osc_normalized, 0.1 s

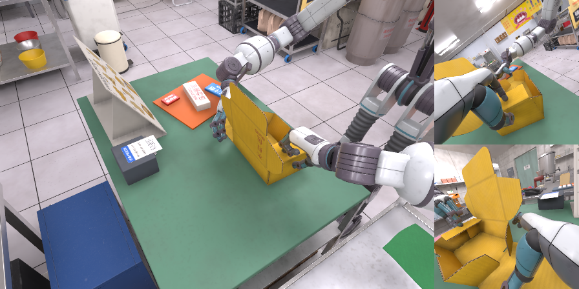R 608 -198 28, -14 75 -64, 95 29 13, 119, tips 10 -43 129, 30 160 131, 6 160 132. L 597 36 95, 2 -35 -94, -3 94 -35, 19, tips 22 -30 153, 23 -85 154, 9 -54 93. Base. Camera 1068 398 731, -35 -60 -72, -86 52 -1

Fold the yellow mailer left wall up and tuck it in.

[-0.040, 0.038, -0.013, 0.011, 0.063, -0.106, -1.00, 0.014, -0.001, 0.005, 0.000, 0.000, 0.000, 0.000, 0.000, 0.000, 0.000, 0.000, 0.000, 0.000, 0.000, 0.000, 0.73, 0.000, 0.000, 0.000, 0.000, 0.000, 0.000, 0.000, 0.000, 0.000, 0.000, 0.000, 0.000]
